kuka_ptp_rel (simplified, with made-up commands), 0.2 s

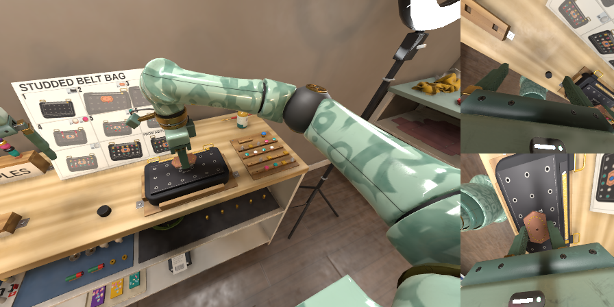R joints 100 13 -80 83 128 -122 21, 534 -27 947, 0 0 -100, 100 0 0, 39. L joints 104 47 -73 84 143 -139 112, 563 309 1020, 0 0 -100, 35 -94 0, 110. Torso joints 244. Base. Camera 184 -30 1281, 67 -27 -70, -37 -93 0

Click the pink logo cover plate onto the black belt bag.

R: PTP_REL {A1 -0.80, A2 -0.18, A3 -0.06, A4 -0.02, A5 -1.03, A6 0.49, A7 -0.23}
R: GRIP(27.6)
L: PTP_REL {A1 -0.04, A2 0.01, A3 0.03, A4 -0.04, A5 -0.03, A6 0.01, A7 -0.07}
